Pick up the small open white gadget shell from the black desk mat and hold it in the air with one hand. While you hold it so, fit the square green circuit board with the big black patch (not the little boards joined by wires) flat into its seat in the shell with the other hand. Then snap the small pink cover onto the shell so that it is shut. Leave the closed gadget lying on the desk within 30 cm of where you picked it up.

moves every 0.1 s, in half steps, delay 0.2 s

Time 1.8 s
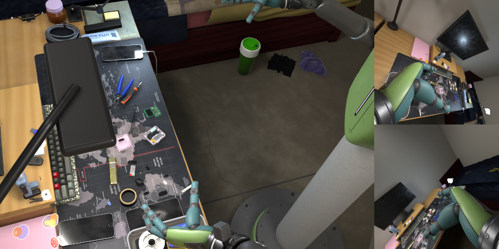C557 R554705493421524443440492580096t515488623i521606624m504606625r487607622l472604602e682737497 L508707338474524594587463534096t515512623i521394624m504394625r487393622l472396602e616727285

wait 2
Li501500500r500511501l500502501
Li502500500m501500500r500542494l502524507
Lm502500500r502564467l506554496
Lr503552448l507562468
Li501500500r502525456l504539454
Ll501512464
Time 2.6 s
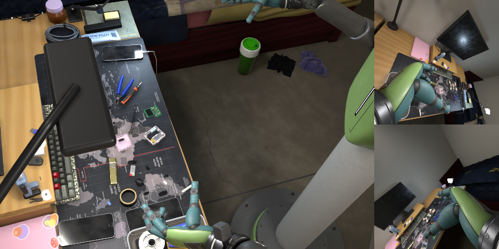C557 R554705493421524443440492580096t515488623i521606624m504606625r487607622l472604602e682737497 L508707338474524593587463534096t515512623i523395624m505394625r488436614l474422609e616727285

Lr500500495l500500483
Lr500499495l501499494
Rm500498500 Ll501500497
Ri498500500m500481499r500489501l500498501
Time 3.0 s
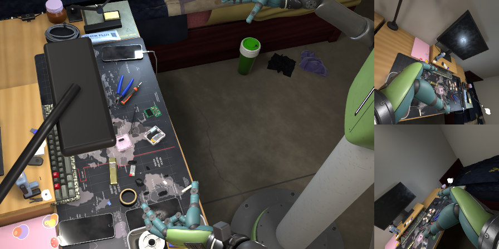C557 R554705493421524443440492579096t515488623i521606624m504606625r487607622l472604602e682737497 L508707338474524593587463534096t515512623i524395624m506394625r490461571l478461563e616727285

Ri496500500m500456485r500458494l502476507
Ri495500500m502444462r502436467l506446496
Rm502458456r503448447l507438468
Ri498500500m502481468r502475456l504461454
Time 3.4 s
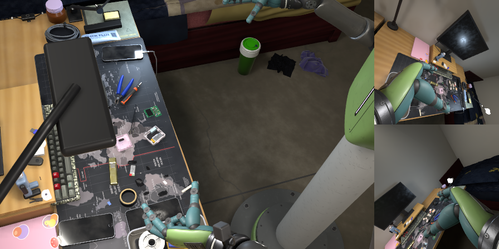C557 R554705493421524443440492580093t515488623i519606624m504585623r487591622l472598605e682737497 L508707338474524593587463534096t515512623i524395624m506394625r490460567l479461560e616727285

Rl502488462
Rm500499493l500500484
Ri500499500m500500495r500501495l501501494 Li500502501
R495504493501500497500t500506501i499494501 L501502502503504501500t500494501i500509501m500506500
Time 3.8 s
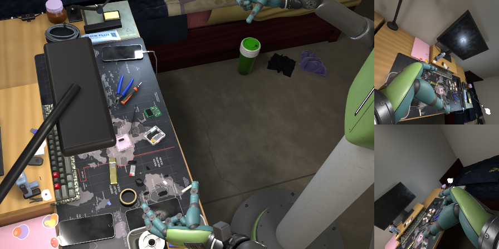C557 R554705493421524443440492580072t515488623i516605624m506544579r490539571l478538565e682737497 L508707338474524593587463534096t515512623i524395624m506394625r490460567l479461560e616727285

R486512486502500495500t500511501i499489501 L503504503505508502500t500489501i500514501m500512500
R473524471507498491500t500512501i500485501 L504506505510516505500t500489501i500512500m500512500
R460536455512498485500t500513500i500493500 L507508508515526507500t500494500i500503499m500510500
R449548440514498480500t500506500i500494500 L508514512520534510500t500494500i500502500
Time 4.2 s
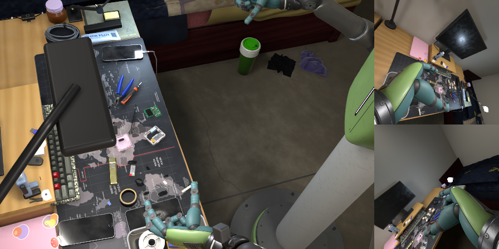C557 R552707491422526443440493579063t515493624i515599625m506544574r490540567l479539559e680739496 L508707338476522595588463531090t515507624i524404626m506400625r490460567l479461560e617728285

R439556430517498477500t500505500i500497500 L510516516526540512500t500493501i500503500r500500499
R436558427519498476500t500509500i500488500m500500499r500500498l500500499 L510516517526544512500t500482500i500510500m500507499r500500497l500500498
R435560424518498474500t500503500i500498500m501500500r500500499l500499500 L510516517526544512500t500499500i501500500m501500500r500500499l500499500
R435560424518498474500t499500500i500501500 L510514517526544514500i500497500l500500501
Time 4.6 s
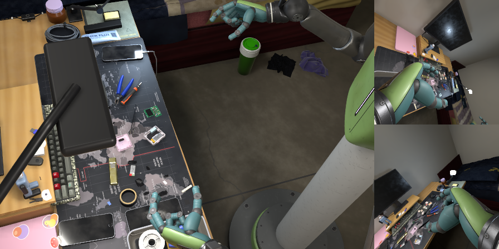C557 R542717479427541445438493578047t515504624i515589625m506544574r490540567l479539559e666745491 L511709341498506600594467504073t515497624i524410625m506409625r490460566l479461560e614732290

R433560424518496474500t500497500i500505500m500500501l500500501e412510461 L511514519526544514500r500500501l500500501
R433560426517496475500e412504461 L511514519526544514500m500499500
R436558427517498475500e415494475 L512514521526542512500
R437558425517498477500e407478508 L511512519523538511500
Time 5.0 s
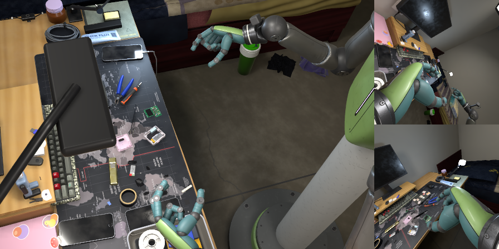C557 R526732461440564452435495575043t515507624i515587625m506544574r490540566l479539559e642749479 L515712345535486593591481463071t515496625i524410625m507410625r490460566l478461560e601736300

R435560425519498476500e399466519 L509510518520534510500
R436560427518498474500e390454520 L507508513515526507500
R435560425517498475500e386444509 L505506507508516504500
R439562435515498478500e404456481 L503502503503508503500
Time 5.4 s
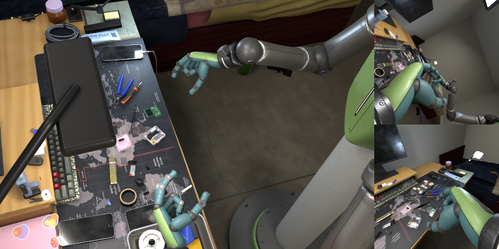C557 R512746445453579461433497574044t515507624i515587625m506544575r490540566l478539560e620742481 L518714348560475576578497438072t515496624i524410625m507410625r490460566l478461560e591737307

R448562444512498481500e432474452
R463564456510498486500e458488449 L500500500500500500500
R475568471506498492500e480496462
R485568482e495502474
